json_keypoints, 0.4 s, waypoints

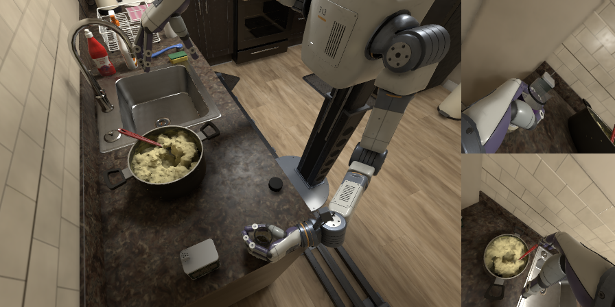R 624 26 383, 0 0 -100, 100 0 0, 96, tips 15 -12 123, 21 106 124, 4 106 125, -13 107 122, -28 104 102. L 579 371 60, 63 -76 -15, -77 -64 0, 0, tips 16 -39 120, 20 -53 122, 4 -47 121, -12 -52 122, -27 -64 109. Camera 680 530 648, -23 -57 -79, -92 39 -2
{"right": {"points": [624.5, 26.0, 502.8, 566.5, 26.0, 382.8, 682.5, 26.0, 382.8], "thumb": [14.9, -12.0, 123.1], "index": [21.1, 105.6, 124.2], "middle": [3.9, 106.3, 125.3], "ring": [-12.6, 106.7, 121.6], "little": [-28.1, 104.4, 102.2]}, "left": {"points": [503.6, 462.4, 77.6, 571.3, 364.3, 60.0, 586.8, 377.0, 60.0], "thumb": [15.8, -39.5, 120.3], "index": [19.9, -53.4, 122.4], "middle": [4.2, -46.8, 121.2], "ring": [-12.3, -52.1, 121.7], "little": [-27.5, -63.5, 108.7]}}

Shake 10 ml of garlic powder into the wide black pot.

{"left": {"points": [503.7, 462.3, 87.7, 571.4, 364.3, 70.1, 586.8, 377.0, 70.1], "thumb": [18.6, -62.3, 110.9], "index": [19.5, -41.3, 118.0], "middle": [4.4, -45.5, 120.4], "ring": [-12.3, -51.1, 120.7], "little": [-27.4, -61.1, 108.4]}}
